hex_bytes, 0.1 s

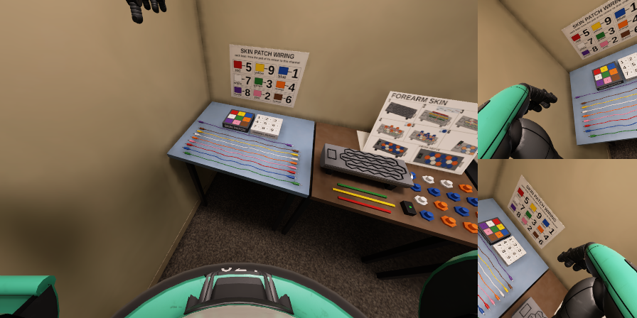R 267 -29 393, 0 100 0, 0 0 100, 96, tips 15 -12 123, 21 106 124, 4 106 125, -13 107 122, -28 104 102. L -167 45 407, 0 100 0, 0 0 -100, 96, tips 15 12 123, 21 -106 124, 4 -106 125, -13 -107 122, -28 -104 102. Base. Head 0 48. Camera 618, 0 76 65, 100 0 0

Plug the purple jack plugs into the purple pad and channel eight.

800800800800800800000800800800800800800800800800800800800800800800800800800800800800000800800800800800800800800800800800800800800800800800800800800
